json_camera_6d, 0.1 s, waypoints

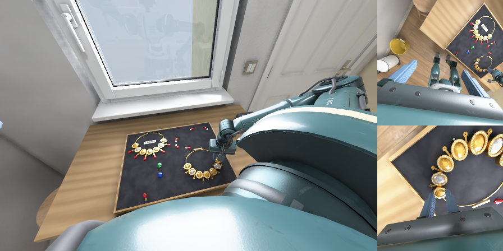R 149 164 630, 0 71 70, -100 -6 6, 25. L -344 22 160, 0 72 69, 77 -44 46, 110. Base. Head -39 44. Camera 1404, 0 -72 -69
{"right": {"position": [0.149, 0.164, 0.630], "rotation": [-0.088, 0.697, -0.712, -0.996, -0.061, 0.063], "gripper": 0.025}, "left": {"position": [-0.344, 0.022, 0.160], "rotation": [-0.635, -0.537, 0.555, 0.772, -0.441, 0.457], "gripper": 0.110}, "base": [0.000, 0.000, 0.000], "head": [-0.687, 0.767]}

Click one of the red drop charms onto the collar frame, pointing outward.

{"right": {"position": [0.141, 0.155, 0.630], "rotation": [-0.100, 0.698, -0.709, -0.995, -0.072, 0.070], "gripper": 0.023}, "left": {"position": [-0.344, 0.023, 0.161], "rotation": [-0.636, -0.537, 0.555, 0.772, -0.441, 0.457], "gripper": 0.110}, "base": [0.001, 0.000, 0.001], "head": [-0.685, 0.766]}
